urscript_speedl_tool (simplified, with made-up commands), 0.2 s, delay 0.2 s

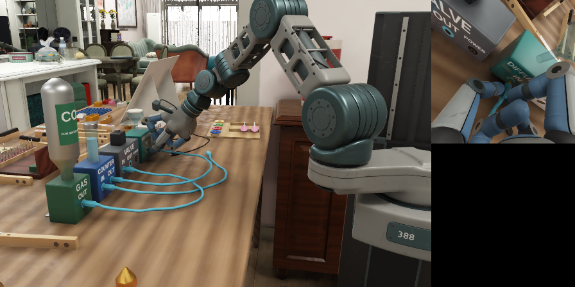R -174 341 1062, -63 76 18, 28 0 96, 8, tips 0 -10 157, 21 0 125, 0 17 160, 24 0 98. Base. Camera 380, 0 29 96, 100 0 0

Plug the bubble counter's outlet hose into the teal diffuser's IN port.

speedl(in_tool([0.004, 0.000, 0.004, 0.00, 0.00, 0.00]), a=5)
rq_move(255)
set_thumb([0.000, 0.000, 0.000])
set_index([0.000, 0.000, 0.000])
set_middle([0.000, 0.000, 0.000])
set_ring([0.000, 0.000, 0.000])
set_base([0.000, 0.000, 0.00])
